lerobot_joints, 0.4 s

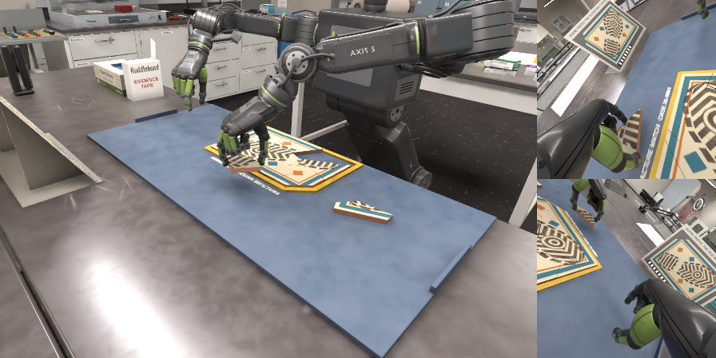R joints 98 64 -92 115 79 -59 27, 483 -215 83, 1 0 -100, 88 48 1, 30, tips 15 15 125, 15 78 125, 6 44 74, -10 40 66, -22 39 60. L joints 111 38 -117 94 92 -42 24, 566 123 67, 0 1 -100, -83 56 1, 39, tips 15 -9 124, 15 -82 125, 6 -45 64, -10 -42 58, -22 -41 52. Torso joints 402. Base. Camera 951 663 399, -56 -66 -49, -77 63 2
{"right_j1.pos": 97.6, "right_j2.pos": 63.8, "right_j3.pos": -91.7, "right_j4.pos": 115.2, "right_j5.pos": 79.3, "right_j6.pos": -58.8, "right_j7.pos": 26.6, "right_grip.pos": 32, "right_thumb_x.pos": 15.4, "right_thumb_y.pos": 15.4, "right_thumb_z.pos": 124.6, "right_index_x.pos": 15.3, "right_index_y.pos": 77.7, "right_index_z.pos": 125.4, "right_middle_x.pos": 6.4, "right_middle_y.pos": 43.9, "right_middle_z.pos": 74.3, "right_ring_x.pos": -9.9, "right_ring_y.pos": 40.2, "right_ring_z.pos": 65.9, "right_little_x.pos": -21.6, "right_little_y.pos": 39.2, "right_little_z.pos": 59.6, "left_j1.pos": 111.5, "left_j2.pos": 37.9, "left_j3.pos": -116.7, "left_j4.pos": 93.6, "left_j5.pos": 92.0, "left_j6.pos": -41.6, "left_j7.pos": 23.6, "left_grip.pos": 40, "left_thumb_x.pos": 14.9, "left_thumb_y.pos": -9.4, "left_thumb_z.pos": 124.3, "left_index_x.pos": 15.2, "left_index_y.pos": -81.8, "left_index_z.pos": 125.4, "left_middle_x.pos": 6.3, "left_middle_y.pos": -44.6, "left_middle_z.pos": 64.5, "left_ring_x.pos": -9.8, "left_ring_y.pos": -41.7, "left_ring_z.pos": 58.0, "left_little_x.pos": -21.7, "left_little_y.pos": -41.4, "left_little_z.pos": 52.4, "t1.pos": 402.3, "forward.pos": 0.0, "left.pos": 0.0, "turn_left.pos": 0.0}

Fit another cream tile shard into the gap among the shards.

{"right_j1.pos": 97.6, "right_j2.pos": 63.8, "right_j3.pos": -91.7, "right_j4.pos": 115.2, "right_j5.pos": 79.3, "right_j6.pos": -58.8, "right_j7.pos": 26.6, "right_grip.pos": 31, "right_thumb_x.pos": 15.3, "right_thumb_y.pos": 15.6, "right_thumb_z.pos": 124.6, "right_index_x.pos": 15.1, "right_index_y.pos": 77.0, "right_index_z.pos": 125.5, "right_middle_x.pos": 6.4, "right_middle_y.pos": 43.9, "right_middle_z.pos": 74.5, "right_ring_x.pos": -9.9, "right_ring_y.pos": 40.2, "right_ring_z.pos": 65.4, "right_little_x.pos": -21.4, "right_little_y.pos": 39.2, "right_little_z.pos": 59.7, "left_j1.pos": 102.1, "left_j2.pos": 41.6, "left_j3.pos": -102.4, "left_j4.pos": 88.4, "left_j5.pos": 117.5, "left_j6.pos": -55.6, "left_j7.pos": -32.8, "left_grip.pos": 25, "left_thumb_x.pos": 15.4, "left_thumb_y.pos": -15.5, "left_thumb_z.pos": 124.2, "left_index_x.pos": 15.1, "left_index_y.pos": -74.9, "left_index_z.pos": 124.7, "left_middle_x.pos": 6.2, "left_middle_y.pos": -44.7, "left_middle_z.pos": 64.5, "left_ring_x.pos": -9.9, "left_ring_y.pos": -41.8, "left_ring_z.pos": 57.8, "left_little_x.pos": -21.4, "left_little_y.pos": -41.5, "left_little_z.pos": 52.2, "t1.pos": 402.2, "forward.pos": 0.1, "left.pos": 0.0, "turn_left.pos": 0.0}
